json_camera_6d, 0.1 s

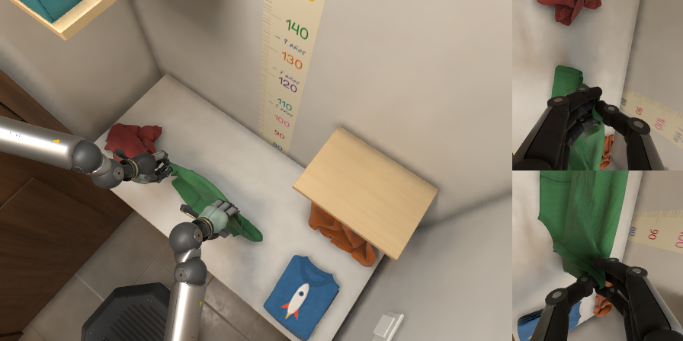R -83 129 981, 35 -13 93, 35 -90 -25, 0, tips 0 -4 142, 23 2 144, 0 12 148, -23 1 144. L -288 -20 1036, 36 -12 93, 51 -80 -30, 0, tips 0 5 142, 23 -3 144, 0 -13 147, -23 -3 144. Base. Camera 1176, 1 -35 -94
{"right": {"position": [-0.083, 0.129, 0.981], "rotation": [-0.871, -0.411, 0.269, 0.347, -0.903, -0.254], "gripper": 0.000, "thumb": [0.000, -0.004, 0.142], "index": [0.023, 0.002, 0.144], "middle": [0.000, 0.012, 0.148], "ring": [-0.023, 0.001, 0.144]}, "left": {"position": [-0.288, -0.020, 1.036], "rotation": [-0.780, -0.584, 0.225, 0.513, -0.803, -0.302], "gripper": 0.000, "thumb": [0.000, 0.005, 0.142], "index": [0.023, -0.003, 0.144], "middle": [0.000, -0.013, 0.147], "ring": [-0.023, -0.003, 0.144]}, "base": [0.000, 0.000, 0.000]}

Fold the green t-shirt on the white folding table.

{"right": {"position": [-0.086, 0.132, 0.977], "rotation": [-0.871, -0.410, 0.270, 0.345, -0.902, -0.258], "gripper": 0.000, "thumb": [0.000, 0.002, 0.139], "index": [0.023, 0.003, 0.144], "middle": [0.000, 0.002, 0.144], "ring": [-0.023, 0.001, 0.144]}, "left": {"position": [-0.291, -0.018, 1.032], "rotation": [-0.780, -0.584, 0.226, 0.512, -0.802, -0.307], "gripper": 0.000, "thumb": [0.000, -0.002, 0.139], "index": [0.023, -0.003, 0.144], "middle": [0.000, -0.002, 0.143], "ring": [-0.023, -0.003, 0.144]}, "base": [-0.001, 0.000, 0.000]}
